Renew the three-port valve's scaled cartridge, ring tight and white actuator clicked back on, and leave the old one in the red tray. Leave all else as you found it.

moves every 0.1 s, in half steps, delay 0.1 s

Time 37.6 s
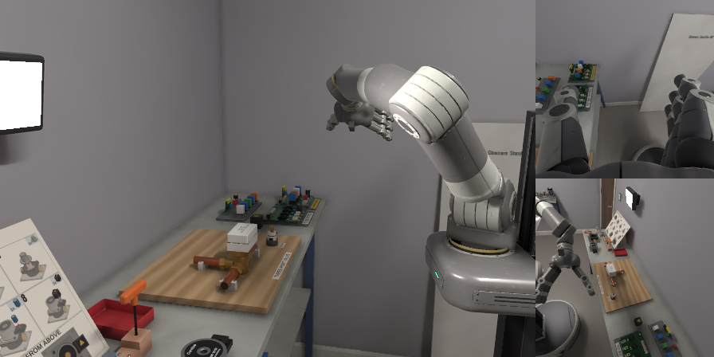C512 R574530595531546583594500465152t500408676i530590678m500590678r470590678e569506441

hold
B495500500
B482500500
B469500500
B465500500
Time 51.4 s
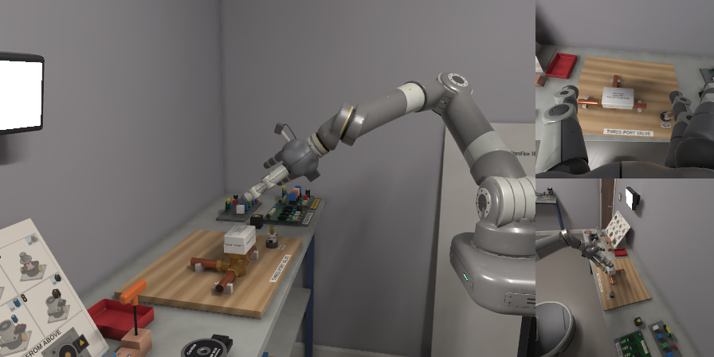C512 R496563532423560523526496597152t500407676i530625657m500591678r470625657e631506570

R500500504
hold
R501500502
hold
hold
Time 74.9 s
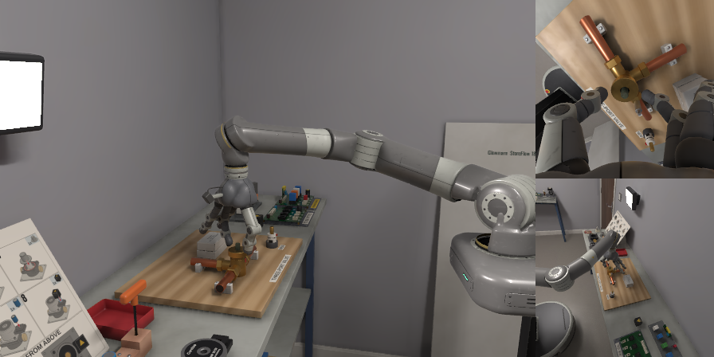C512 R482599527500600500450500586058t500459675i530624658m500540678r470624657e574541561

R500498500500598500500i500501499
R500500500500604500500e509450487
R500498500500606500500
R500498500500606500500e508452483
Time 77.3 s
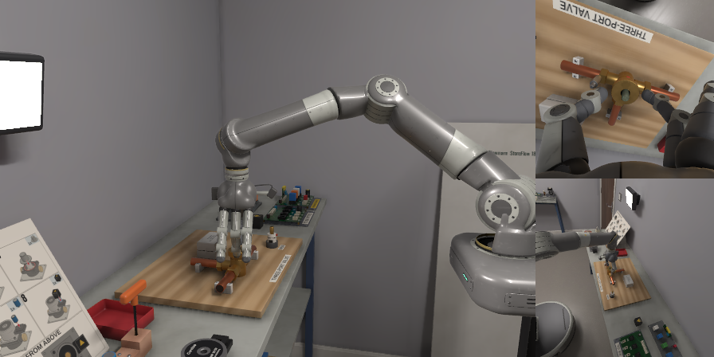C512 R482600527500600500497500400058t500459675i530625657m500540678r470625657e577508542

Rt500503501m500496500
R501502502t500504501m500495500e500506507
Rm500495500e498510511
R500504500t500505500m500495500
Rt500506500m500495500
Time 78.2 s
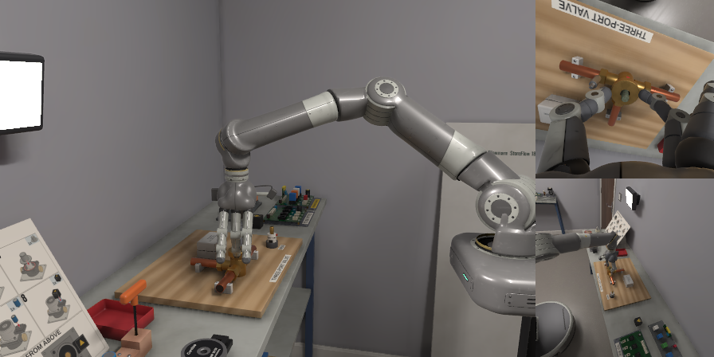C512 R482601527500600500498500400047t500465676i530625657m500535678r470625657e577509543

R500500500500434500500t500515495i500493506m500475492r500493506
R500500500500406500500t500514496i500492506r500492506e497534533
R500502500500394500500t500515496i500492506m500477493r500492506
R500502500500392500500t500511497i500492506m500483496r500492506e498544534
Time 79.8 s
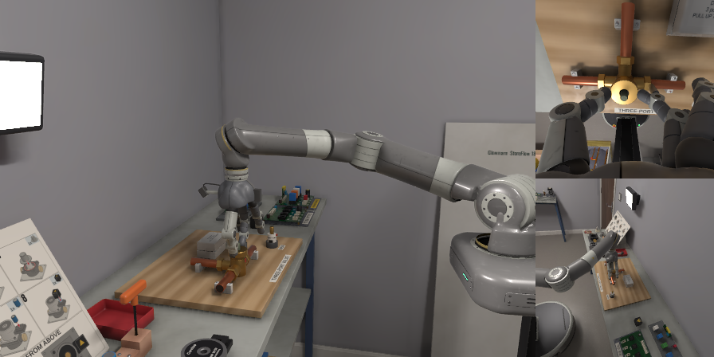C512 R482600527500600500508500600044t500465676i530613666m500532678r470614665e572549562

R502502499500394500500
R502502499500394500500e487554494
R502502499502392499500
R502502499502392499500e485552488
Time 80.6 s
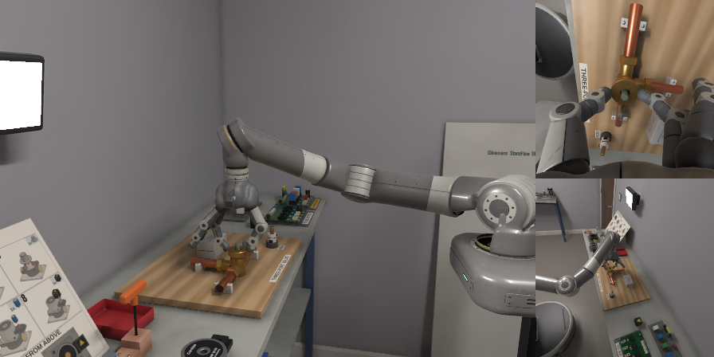C512 R482600527499600499400499498044t500466676i530613666m500533678r470614665e567571558

R500504500502398499500
R500502500502404499500
R500502500502416499500
R500502500502430499500e505494504
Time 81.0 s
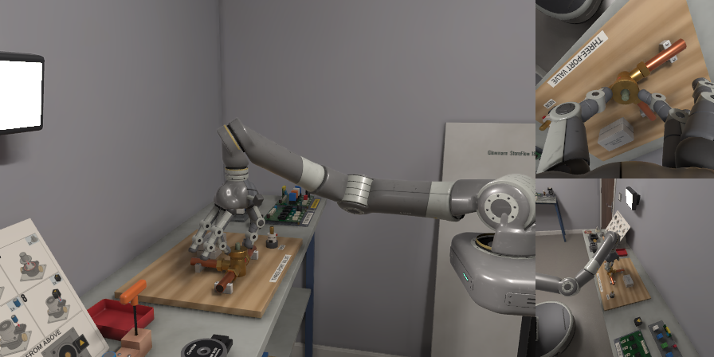C512 R482600527500600499423500436044t500466676i530613666m500533678r470614665e566575556

R500502500500456500500
R500502500500482500500
hold
hold
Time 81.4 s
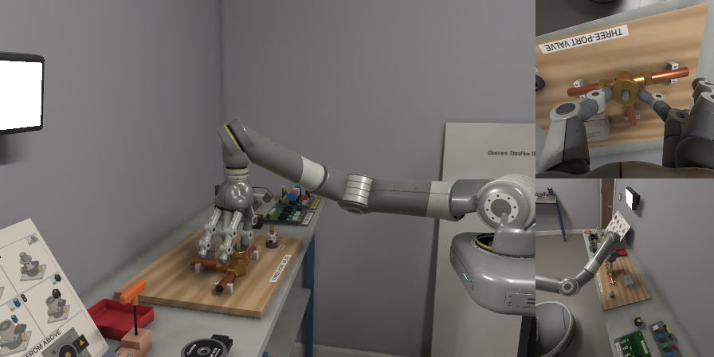C512 R482600527500600499451499413044t500467676i530613666m500533678r470614665e566574556

Rt500503499m500494499e503490505
R500500500502504499500t500501500m500498500
R502496499502518499500t500499500m500501500e505476508
R502496499500536500500t500497500m500502500e510462515
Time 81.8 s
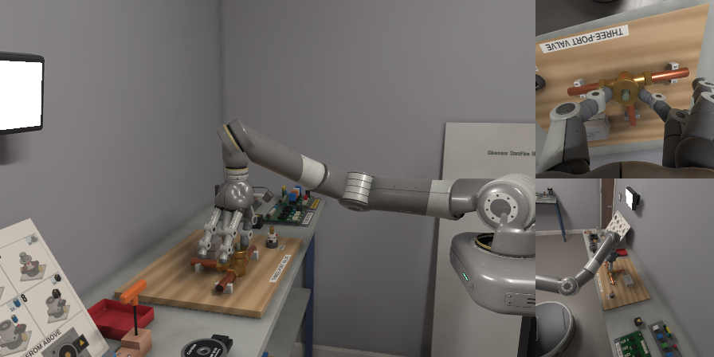C512 R482600527500600500450500413044t500467676i530613666m500534678r470614665e566572557

R500494500500568500500t500496500m500504500
R500494500498596501500t500493500i500501499m500506500r500501499e515454516
R500496500498604501500t500493500i500506495m500506500r500506496
R500498500500606500500i500509493m500503500r500508494e514450510
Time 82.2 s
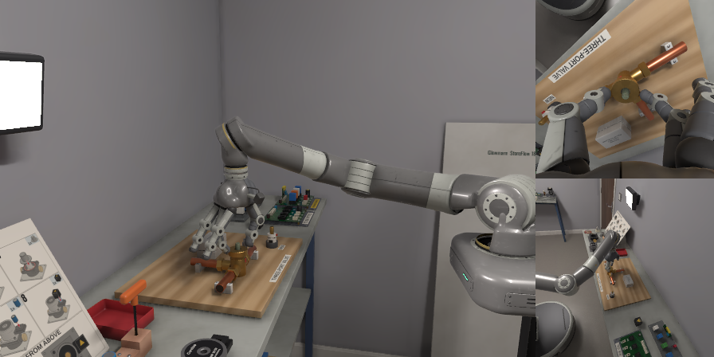C512 R482599527500600500415500447051t500463676i530613666m500538678r470614665e569563560

R500496500500606500500r500508494
R502498499498608501500i500505496m500499500r500505496e514450508
R501500502498608501500i500504497r500503497
R500500500498604501500e513456501
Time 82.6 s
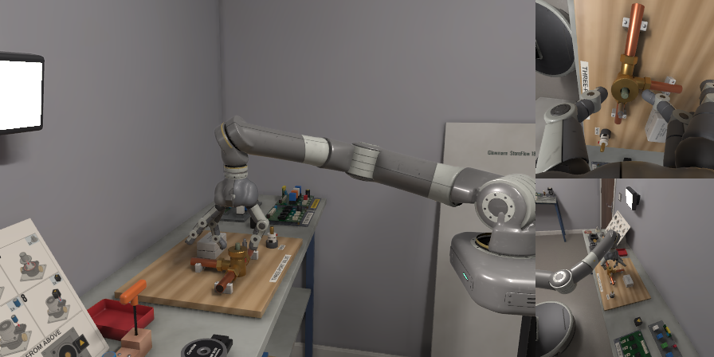C512 R482599527500600500404500527059t500458676i530621659m500541678r470623658e572551562

R499498498500596500500r500502498e508466497
R502500499500590500500r500503497
R500498500500590500500r500503497e508462495
R500498500500598500500r500504496
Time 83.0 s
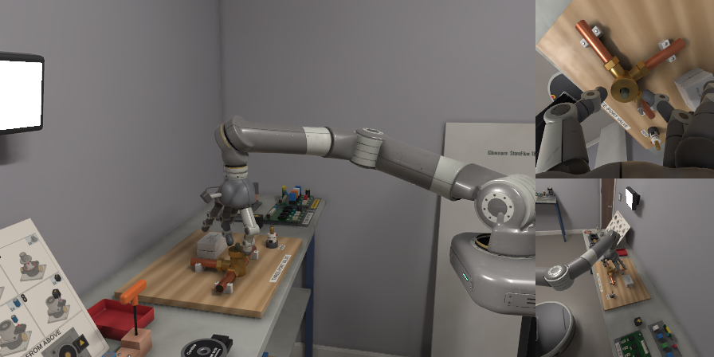C512 R482599527500600500450500586059t500458676i530624657m500540678r470621660e574541561

R500500500500604500500e509450487
R500498500501606502500
R500498500501606502500e509452485
R500500500498606501500
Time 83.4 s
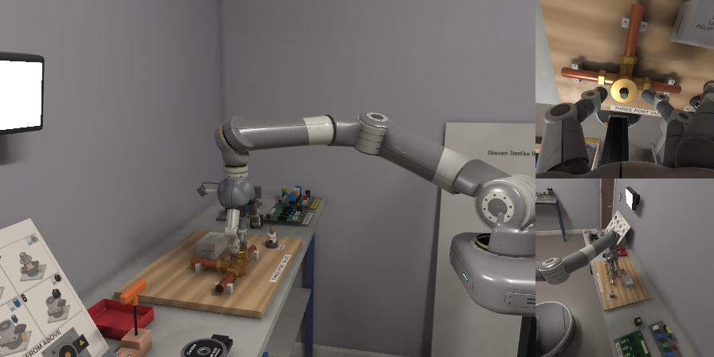C512 R482599527500600501536499593059t500458676i530624657m500540678r470621660e576528557

R500502500498606501500
R500498500500606500500e503454472
R501498497500606500500
R500500500500606500500
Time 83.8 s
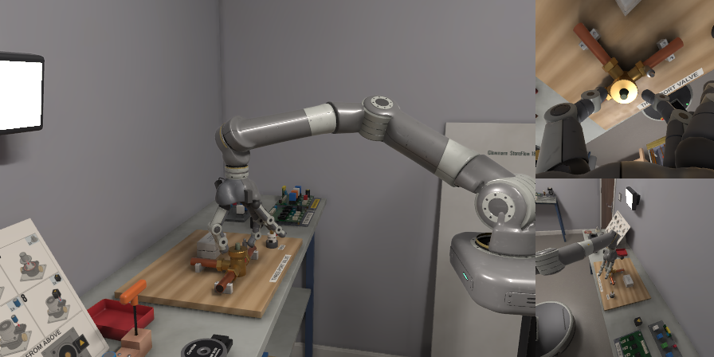C512 R482599527500600500589500546059t500458676i530624657m500540678r470621660e577520553

R500498500500606500500e500462467
R500498500500606500500
R500500500500604500500
R500500500500598500500e498474471
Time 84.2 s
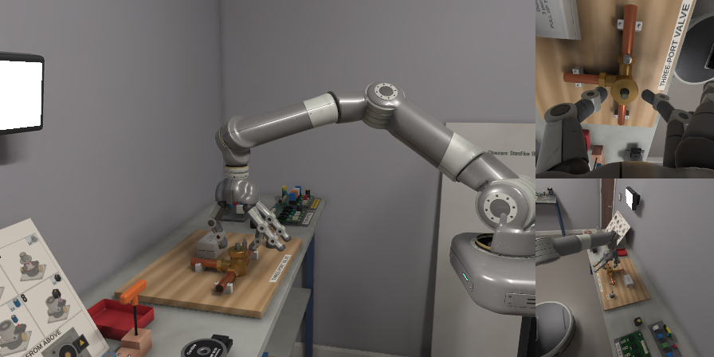C512 R482599527500600500590500456059t500458676i530624657m500540678r470621660e577509543

R500502500499594498500e496488483
R501504502499594498500e498498494
R500502500500594500500e499500498
R500502500502582499500e500500500
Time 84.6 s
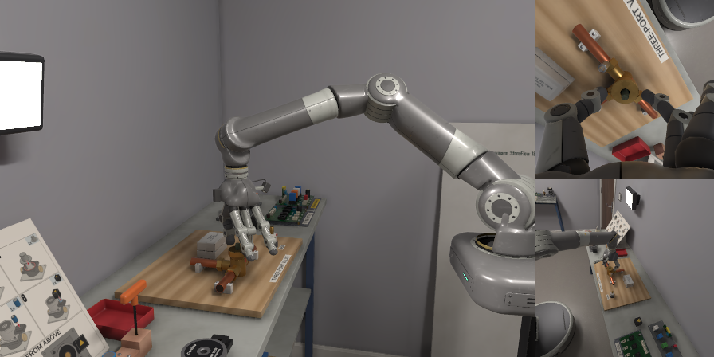C512 R482599527500600500536500407059t500458676i530624657m500540678r470621660e577507541

R500502500500562500500e498502501
R501504502500536500500e502504506
hold
hold
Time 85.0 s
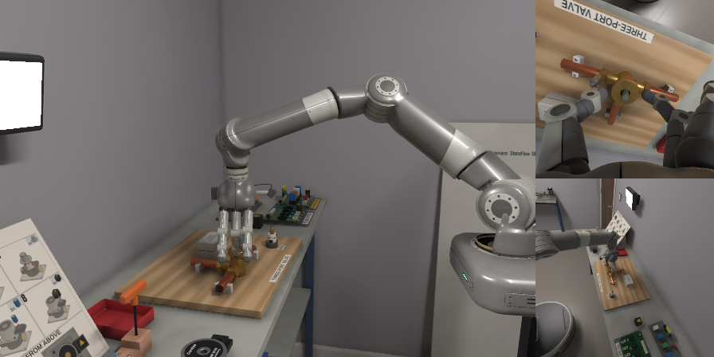C512 R482600527500600500497500400059t500458676i530624657m500540678r470621660e577507541

hold
R502502499t500505500m500495500r500504497e499510510
R502504499e500512514
Rt500505500m500495500e498508508
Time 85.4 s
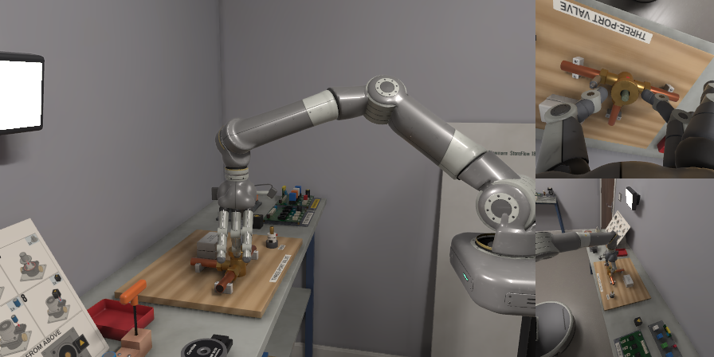C512 R482600527500600500497500400053t500460676i530624657m500537678r470623658e577509543

R500502500500498500500t500505500m500494500
R500500500500484500500t500505500m500494500
R500500500500464500500t500505500m500499500
R501500502500434500500t500503499m500495498
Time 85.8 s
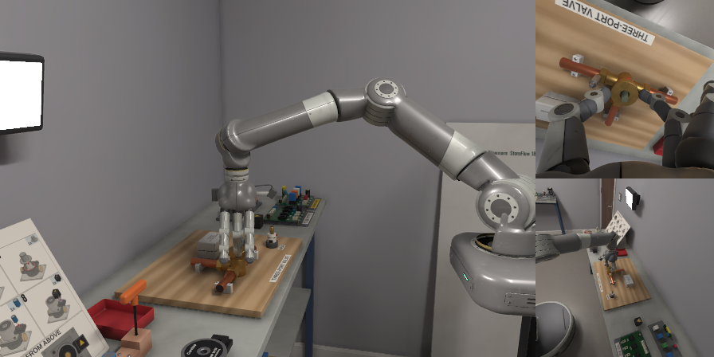C512 R482600527500600500511500401047t500464676i530624657m500534679r470625657e577510545

R500500500500406500500t500507498i500495504m500486496r500496504e500534533
R500500500500394500500t500513496i500493506m500477493r500493506
R500500500500392500500t500515496i500493506m500477493r500493506
R500500500500394500500t500515496i500492506m500477493r500492506e499546532
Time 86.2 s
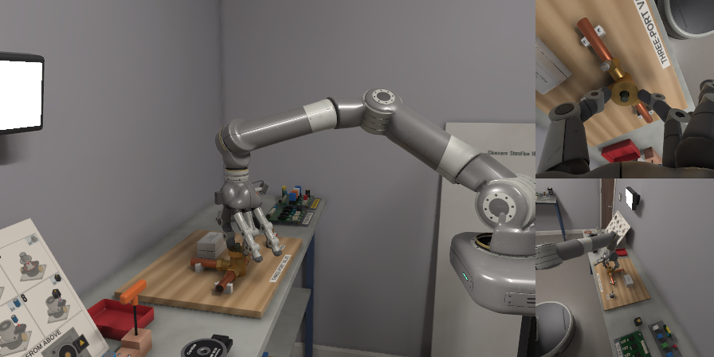C512 R482600527500600500578500437044t500465676i530619662m500532678r470619662e577518552

R500500500500394500500i500492506r500492506
R500502500500394500500t500515496i500492506r500492506e497550528
R501502497500392500500i500492505r500492505
R501502497499392498500i500492505r500492505e491552520
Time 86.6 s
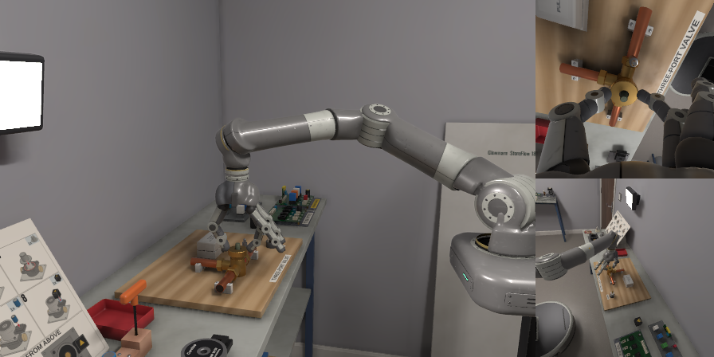C512 R482600527500600500600500504043t500465676i530611668m500531678r470612668e577526557

R502502499499394498500i500492505r500493505
R502502499500394500500i500492505r500492504e491554515
R503502498500392500500i500493504r500495503
R503502498500392500500r500500499e486556509
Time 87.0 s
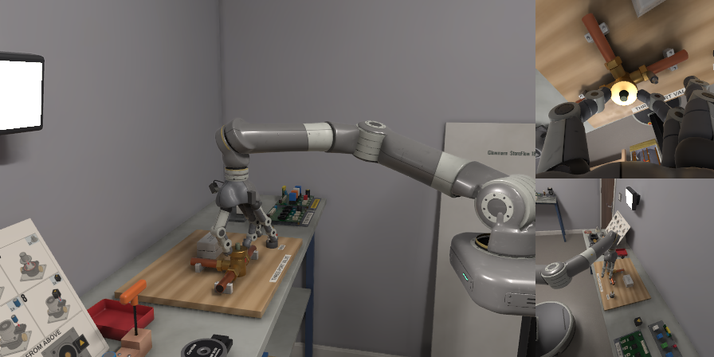C512 R482600527500600500564500577043t500465676i530602673m500531678r470602674e575538561

R503502498502392499500r500498501
R503502498502394499500e487556501
R503502498502394499500i500498500r500495502
R503502498500392500500e486554497
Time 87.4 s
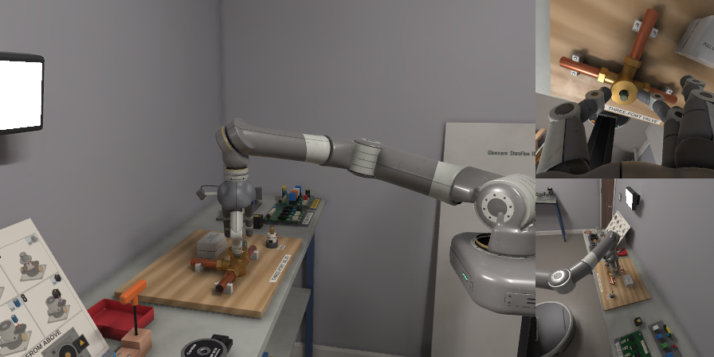C512 R482600527500600500487500599043t500465676i530599675m500531678r470600674e572550562

R504502500500392500500i500498501
R504502500502392499500i500498501r500497501e487550491
R504502500502392499500
R504502500502394499500e487546487
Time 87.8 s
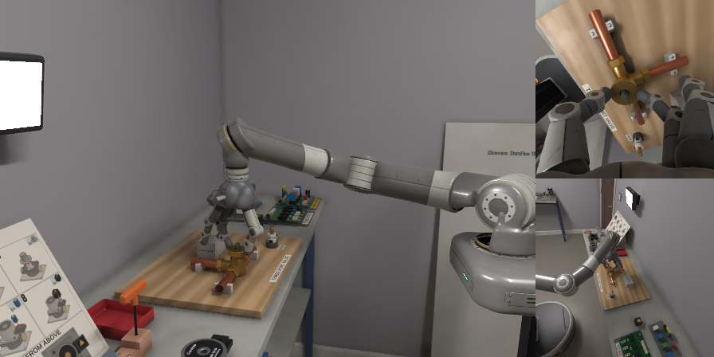C512 R482600527499600500418499557043t500466675i530596676m500532678r470596676e570561561

R504502502502394499500
R503502501502392499500e485544481
R503502501502394499500
R501504502502398499500t500511497m500479494
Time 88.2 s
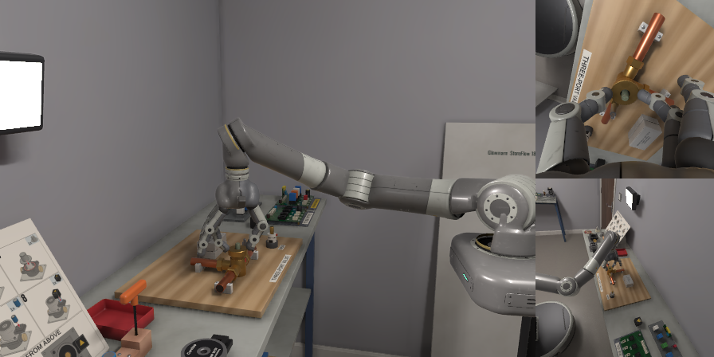C512 R482600527499600499405499468042t500467675i530595676m500533678r470595676e567573557

R501502502502404499500t500508498i500502499m500483496r500502499
R501502502502416499500i500504498r500504498
R501502502502430499500i500505497r500505498e500486504
R501502502502456499500i500505498r500505498
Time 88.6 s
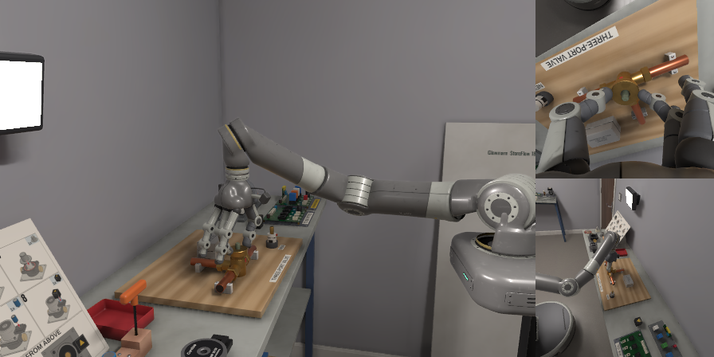C512 R482600527499600499439499421043t500467675i530597675m500533678r470597675e566575556

R501502502502484499500
R500502500502496499500e501492502
Rt500509498m500480495
Rt500510497i500499500m500479494
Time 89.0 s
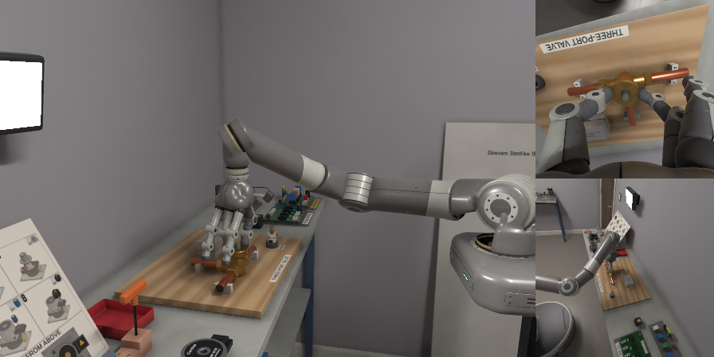C512 R482600527500600500451500413043t500467675i530601673m500533678r470601673e566573557

hold
Rt500509498i500499500m500481495r500499500
Rt500504499m500492498
R500500500t500499500i500501500m500501500r500501500
R500498500500514500500t500498500m500502500r500501500e503476508
R502496499500530500500t500497500m500503500e511458517
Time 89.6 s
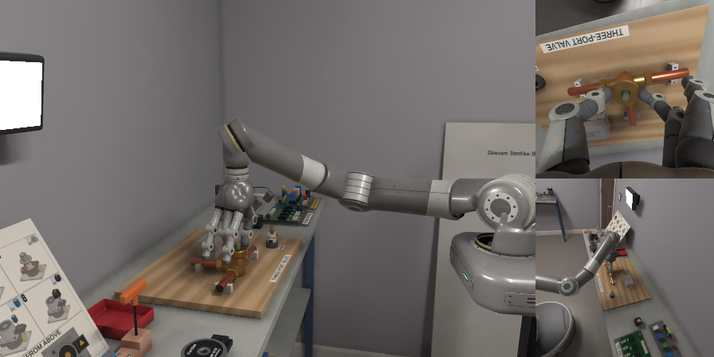C512 R482600527500600500448500415046t500465675i530601673m500535678r470601673e567571558

R502494499500556500500t500496500m500503500
R500494500500586500500t500494500i500509495m500505500r500508495
R500496500500602500500t500494500i500515490m500504500r500515490e516448514
R500498500498604501500i500515490m500502500r500516489
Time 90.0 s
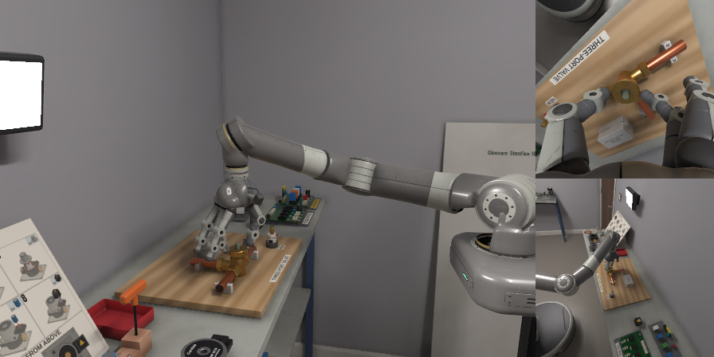C512 R482599527500600501409501459055t500461675i530608670m500539678r470607670e570560561

R500498500498604501500i500513490r500515490e515452509
R500498500498604501500i500510492r500510492
R502500499498598501500i500508494r500507494e508454502
R502500499498590501500
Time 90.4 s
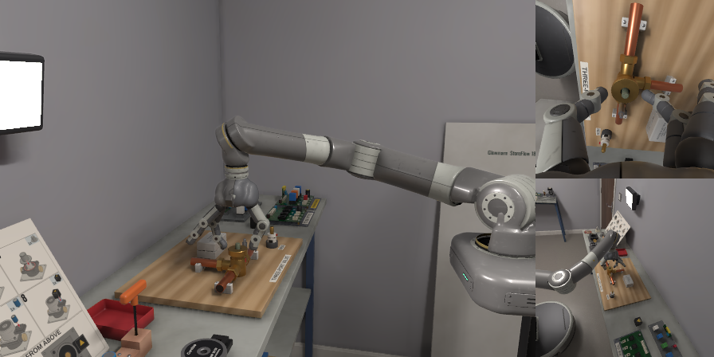C512 R482599527500600501404500528058t500459675i530621660m500540678r470621660e572551562

R500500500498588501500e507470500
R500498500500594500500e504468495
R500498500500600500500r500501500
R500498500500604500500e511450491
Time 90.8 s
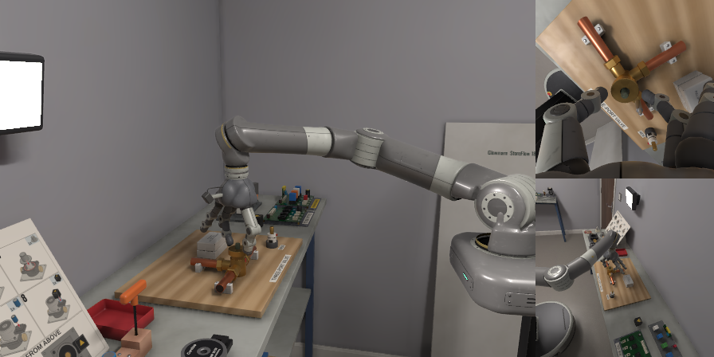C512 R482599527500600500447500585058t500458675i530624657m500540678r470624657e574542561

R500498500498604501500
R500500500498604501500e508452486
R500500500500606500500
R499500498500604500500e505452478
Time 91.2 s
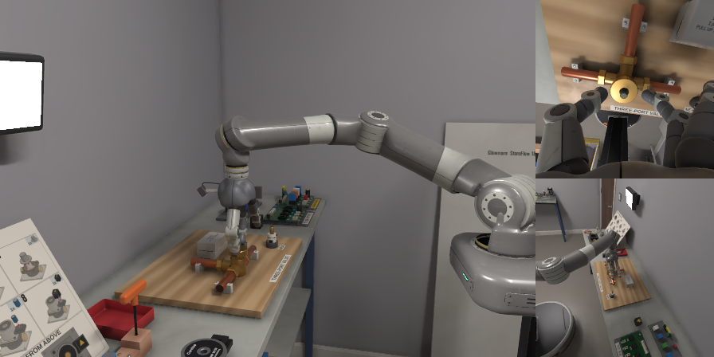C512 R482599527500600500525500597058t500458675i530624657m500540678r470625657e576531559

R500498500500604500500
R500500500500604500500e506456475
R500500500500604500500
R500502500500604500500
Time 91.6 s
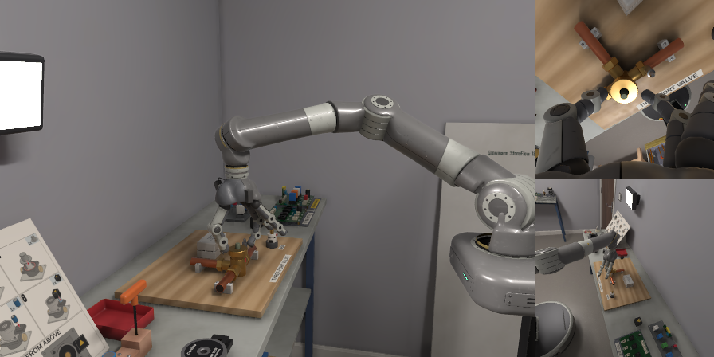C512 R482599527500600500588500548058t500458675i530624657m500540678r470625657e577520553

R500502500500604500500e501464471
R502502499500604500500
R500504500500602500500
R500502500500600500500
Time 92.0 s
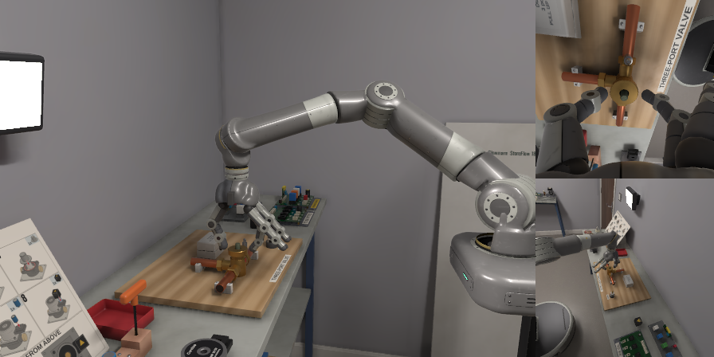C512 R482600527500600500595500469058t500458675i530624657m500540678r470625657e577511546

R500502500500596500500e497482476
R500502500500594500500e497496492
R500504500500594500500e498500497
R500504500500584500500e499500498
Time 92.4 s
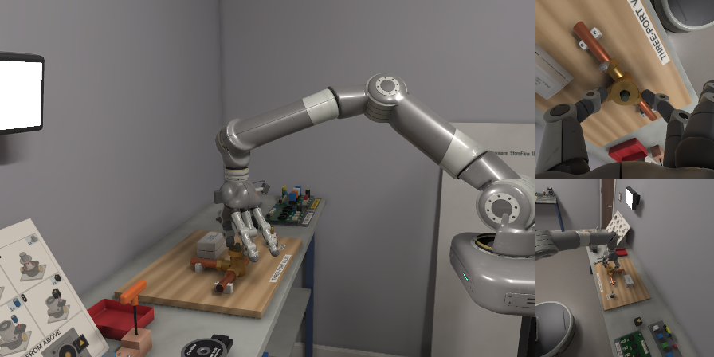C512 R482600527500600500548500412058t500458675i530624657m500540678r470625657e577507541

R500502500500566500500e498502501
R500502500500540500500
R500500500500514500500e500506507
hold
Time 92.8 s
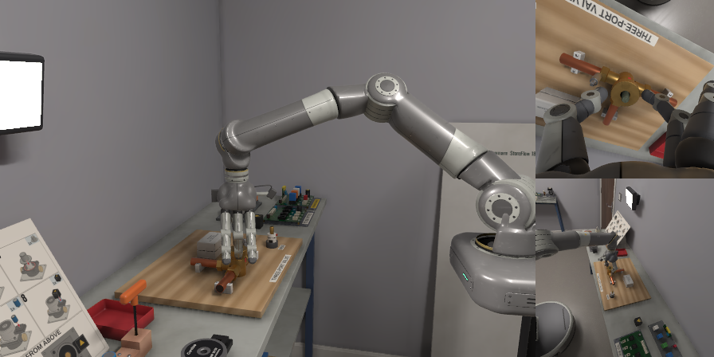C512 R482601527500600500508500400058t500458675i530624657m500540678r470625657e577507541

R501500502
R500500500500500500500
hold
Rt500502501m500497500
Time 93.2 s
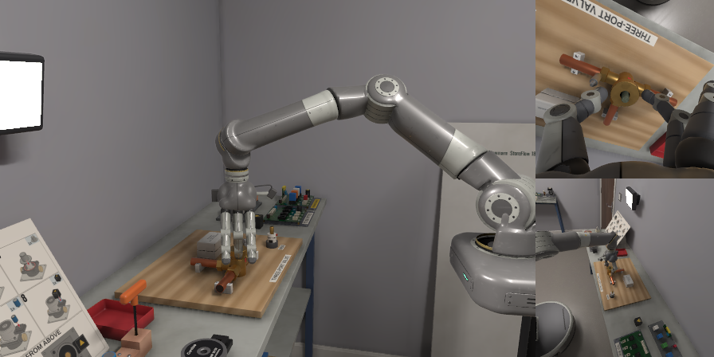C512 R482601527500600500507500400058t500458675i530624657m500540678r470625657e577508542

R500502500t500504501m500495500
R500504500m500495500e499512513
R500504500t500505500m500495500e499516517
Rt500506500m500495500e499512513
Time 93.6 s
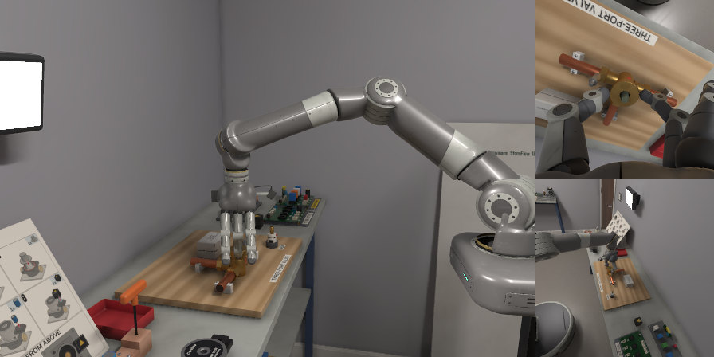C512 R482601527500600500507500400051t500462676i530624657m500536678r470625657e577509543

Rt500506500m500499500
R500502500t500503499m500495499
R500502500500486500500t500509497i500497503m500483495r500497502e498518515
R500500500500468500500t500516495i500493506m500472491r500493506e499530529
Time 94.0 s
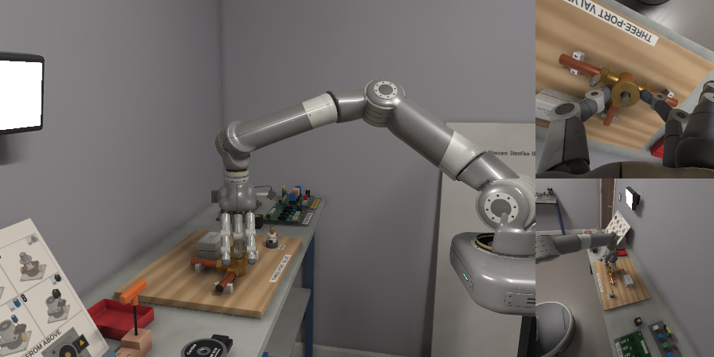C512 R482601527500600500509500400048t500464676i530624657m500535678r470625657e577510544

R498500501500440500500t500519494i500493506m500469490r500493506
R500500500500410500500t500520494i500492506r500492506e498538530
R500500500500396500500i500492506r500492506
R501500502500394500500i500492506r500492506e498544530
